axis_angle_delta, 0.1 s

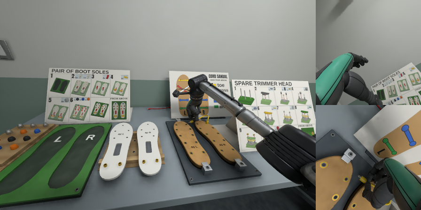R 685 -287 32, -40 -24 -89, 92 -5 -39, 0, tips 18 37 106, 20 52 108, 7 44 68, -10 41 60, -21 41 55. L 474 236 454, 76 1 -66, -66 0 -76, 96, tips 15 12 123, 21 -106 124, 4 -106 125, -13 -107 122, -28 -104 102. Base. Head -8 6. Camera 235 -13 329, 91 -14 -39, -13 -99 4

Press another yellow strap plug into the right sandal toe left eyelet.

right position: 0.0 0.0 0.3; thumb: 0.0 0.6 -0.3; index: 0.1 -0.7 -0.4; middle: 0.0 0.0 -0.3; ring: 0.0 0.1 -0.1; little: 0.0 0.0 -0.2
left position: 0.0 0.0 0.0; rotation: -0.74 0.07 -0.67 0.1
base: 0.0 0.0 0.0
head: 0.1 0.0
